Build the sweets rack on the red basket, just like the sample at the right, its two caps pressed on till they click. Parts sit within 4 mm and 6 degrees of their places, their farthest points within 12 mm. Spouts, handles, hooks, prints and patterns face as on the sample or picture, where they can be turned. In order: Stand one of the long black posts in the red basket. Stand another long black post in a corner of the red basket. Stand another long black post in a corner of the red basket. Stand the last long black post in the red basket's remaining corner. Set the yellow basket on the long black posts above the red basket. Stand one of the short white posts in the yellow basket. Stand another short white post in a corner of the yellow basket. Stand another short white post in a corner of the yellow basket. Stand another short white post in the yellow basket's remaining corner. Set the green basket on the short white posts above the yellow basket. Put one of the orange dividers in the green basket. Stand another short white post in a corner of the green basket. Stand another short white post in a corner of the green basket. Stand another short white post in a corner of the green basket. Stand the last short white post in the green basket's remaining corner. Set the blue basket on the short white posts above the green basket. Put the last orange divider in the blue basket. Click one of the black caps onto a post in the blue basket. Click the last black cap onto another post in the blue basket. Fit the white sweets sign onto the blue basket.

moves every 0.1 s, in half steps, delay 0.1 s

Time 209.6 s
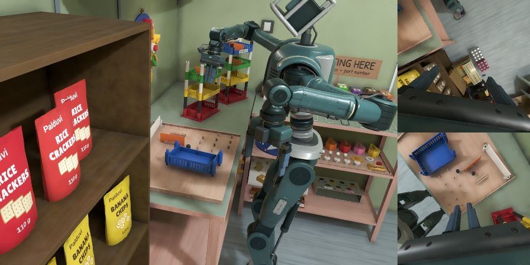C525 R517616632487598482419500558015e567561704 L552619458500600499563500422110e626577466

R511560406496488503500
R511558406496490503500
R511558408496490501500
R511558408496490501500
R509560407496490501500
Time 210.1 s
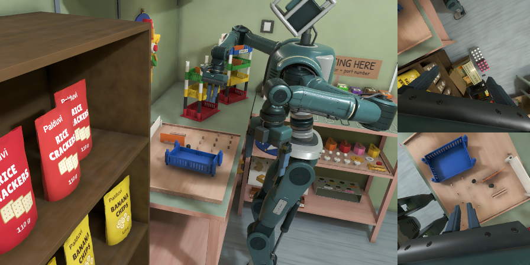C525 R520631608488597478413501550015e552567690 L552619458500600499563500422110e626577466

R509558405496490503500
R511560404496490501500e455530421
R511558406496490501500
R511558408496490503500
R511560406498490502500
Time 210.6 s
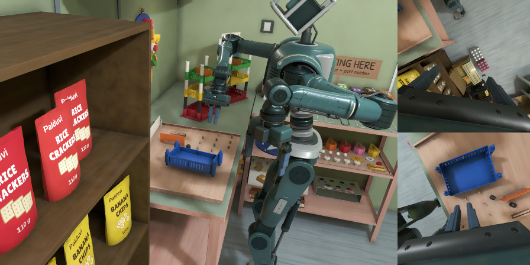C525 R523647583490596474409501542015e541576669 L552619458500600499563500422110e626576466

R511558408498492502500
R512558410496492501500
R510552425496494501500
R506544444498496500500
R502534465
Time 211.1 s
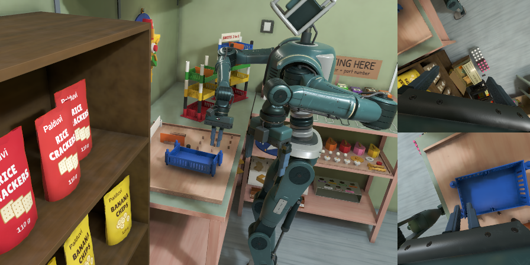C525 R526660563491596472407502536015e538585651 L552619458500600499563500422110e626576466

R502526479500498500500
R501516492
hold
R498500500
hold
hold
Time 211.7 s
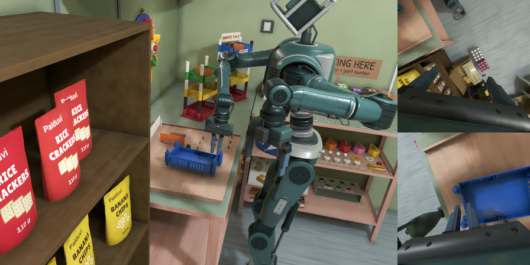C525 R526665559491596472406502535015e538590645 L552619458500600500563500422110e626576466

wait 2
R502520500500500502500
R504542497
R504552497
R502548500
R502538500
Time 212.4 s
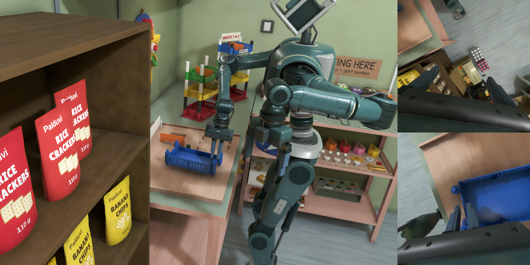C525 R526673558490596472406501535015e539595644 L552619458500600500563500422110e626576466

R500528500
R500516500
hold
hold
R500500500500500500485
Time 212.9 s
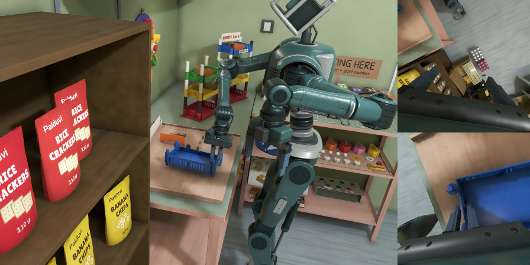C525 R526678558490596472406501535015e540597643 L552619458500600500563500422110e626576466

hold
hold
hold
hold
hold
R500476502500502500500
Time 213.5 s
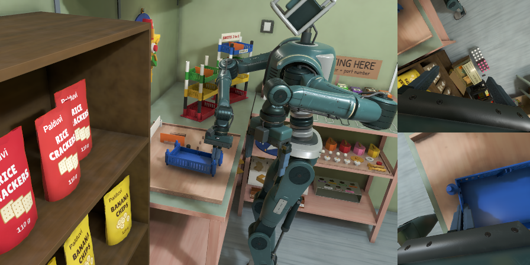C525 R526678558490596472406501535002e540597643 L552619458500600500563500422110e626576466

R499450506500504500500
R495424525500512500500
R494414546500520500500
R489408563500526500500
R488410569500528500500
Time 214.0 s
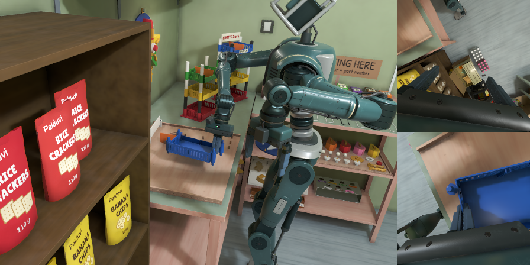C525 R526662565487595473411501545002e538586654 L552619458500600500563500422110e626576466

R489412573500530500500e507436570
R490412577502532500500
R490412577502532500500
R488414578502532500500
R488412578500534502500
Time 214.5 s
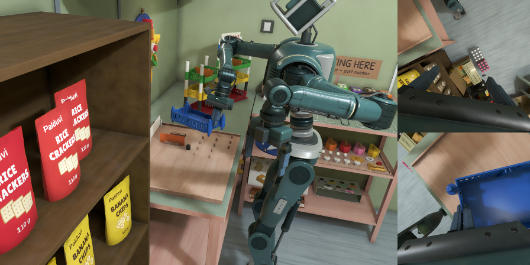C525 R523641583481596477425501566002e541573669 L552619458500600500563500422110e626576466

R488414578500536502500
R490412577502538500500
R490412579502538500500
R490414577502536500500
R488412579500536500500e547454546
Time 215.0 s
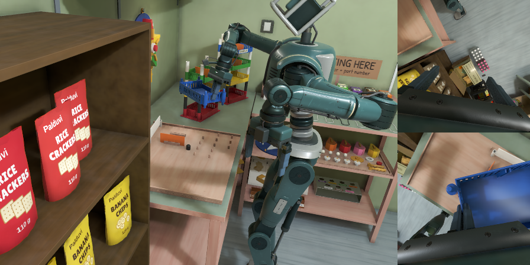C525 R520616605474595485453501588002e552558688 L552619458500600500563500422110e626576466

R488416579500536500500e551456545
R487420586502538500500e551464543
R489428592502538500500e553472543
R488436598502538500500
R489450604502536500500
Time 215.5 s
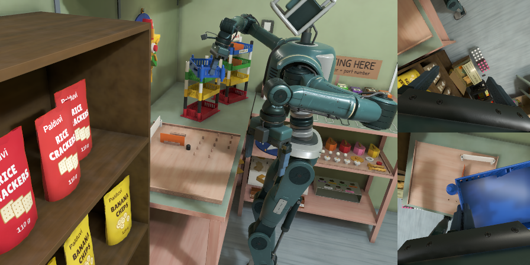C525 R517595628471596494485501599002e566550700 L552619458500600500563500422110e626576466

R488460608502536502500
R488474610500536502500
R487484614500536500500
R487494616502534500500
R487498616502532500500e546510528
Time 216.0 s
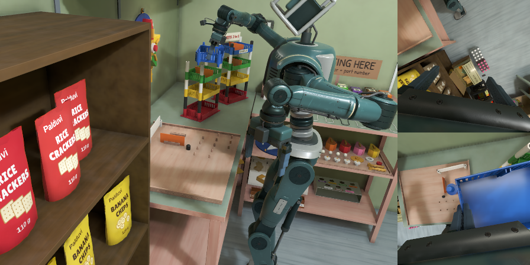C525 R514587657471596504518502598002e580553711 L552619458500600500563500422110e626576466

R489500614502532500500
R487498614502530500500
R487502616502528500500
R486504612502526500500
R489506596502522500500
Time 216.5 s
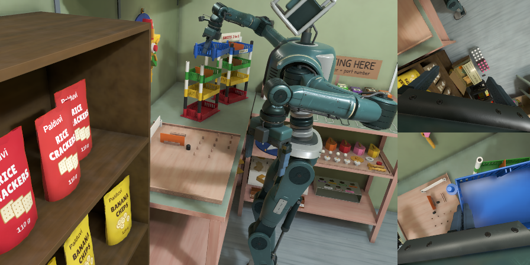C525 R511588688473596512544501590002e589557716 L552619458500600500563500422110e626576466

R492508577502516500500
R495516548502508502500
R498520523500504502500
R499514506
hold
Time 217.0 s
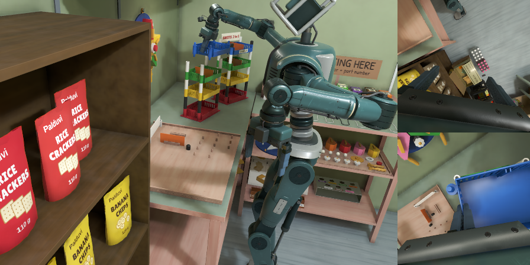C525 R509591702474595515553502585002e592560718 L552619458500600500563500422110e626576466

R500500498502500498500
hold
hold
hold
hold
R486508511
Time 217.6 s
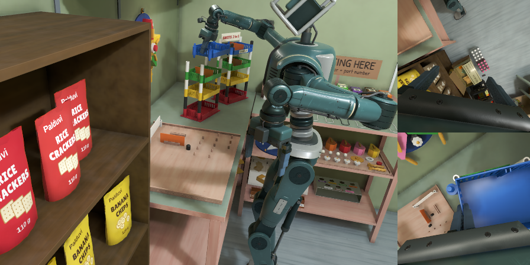C525 R509592702475596515553501585002e591560718 L552619458500600499563500422110e626576466

R473516519
R466524523
R468522522
R475518517
R485514509
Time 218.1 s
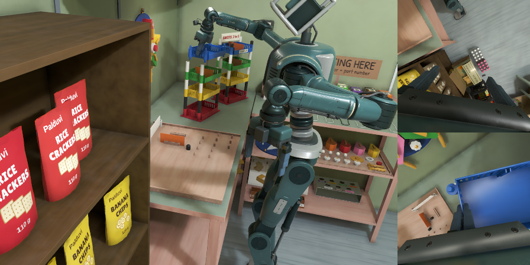C525 R502596707475596515553501585002e587561716 L552619458500600499563500422110e626576466

R494508503
R498502502
Re500492498
hold
hold
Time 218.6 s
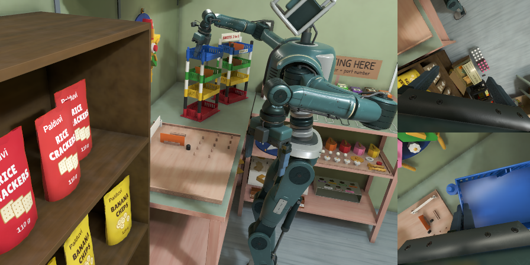C525 R501598708475596515553501585002e586561716 L552619458500600499563500422110e626576466

hold
R500502498502500498500
R499504496
R501508496502500498500
R502508498
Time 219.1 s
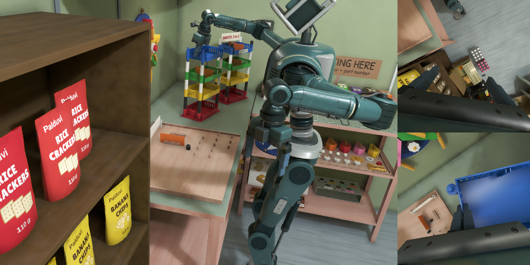C525 R501599707476596515553500585002e586561716 L552619458500600500563500422110e626576466

R500510500
R500512500
R500512500
R502510500
R502510500
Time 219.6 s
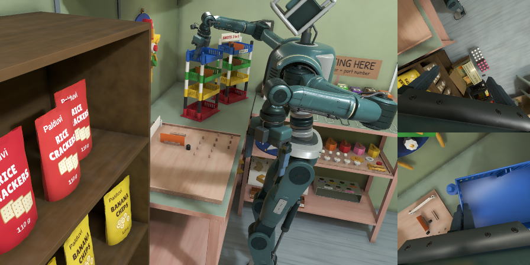C525 R501602707476596516553500585002e586562716 L552619458500600500563500422110e626576466

R500512500
R500512500
R500510500
R502510500
hold
hold
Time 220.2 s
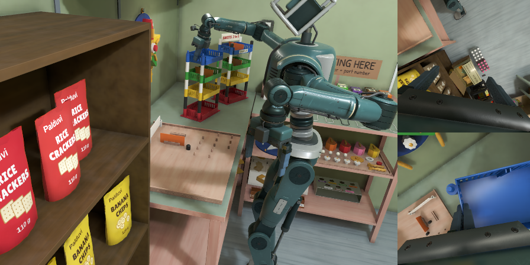C525 R501603707475596516553500585002e586562716 L552619458500600500563500422110e626576466

R500506500
R500504500
R500502500
R500500500500500498512
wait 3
R502496500
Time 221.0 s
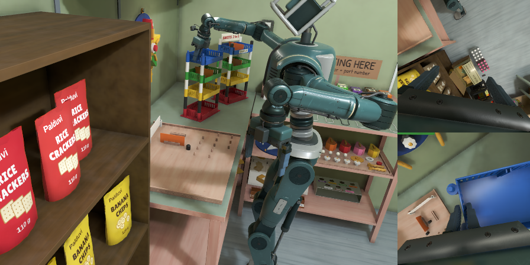C525 R501603707476596516553500585014e586562716 L552619458500600500563500422110e626576466

R502478500
R499454496
R493438473500498498500
R485436444500496498500
R478460415500494498500
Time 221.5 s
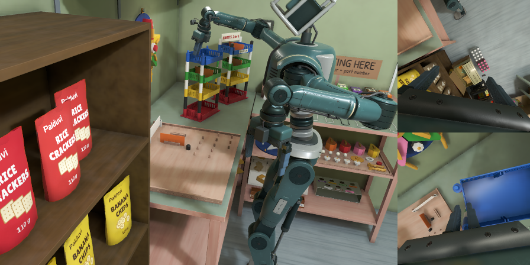C525 R500593704477596515552499585014e584559715 L552619458500600499563500422110e626576466

R473490397498494498500
R472522393497492496500e449490467
R475542397497490496506e447496465
R476558405497490496500e451508468
R477572411498490498500e454518470
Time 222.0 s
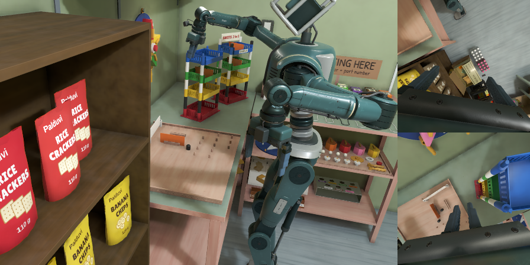C525 R493597675478597512545499589020e569556705 L552619458500600499563500422110e626576466

R479580419498492498500
R481584422497490496500
R482586424497490494500
R482588426497490496500
R480586426497490496500
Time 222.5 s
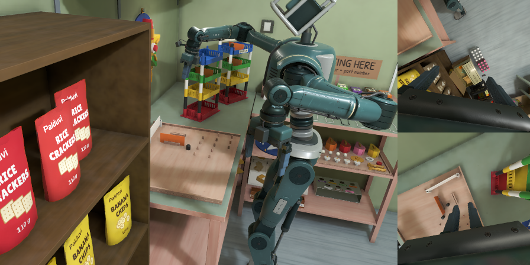C525 R487620654481598508538500593020e557564696 L552619458500600499563500422110e626576466

R482588424497490496500
R482588424497490496500
R482586426498490498500
R483586428498490498500
R482588426500492498500
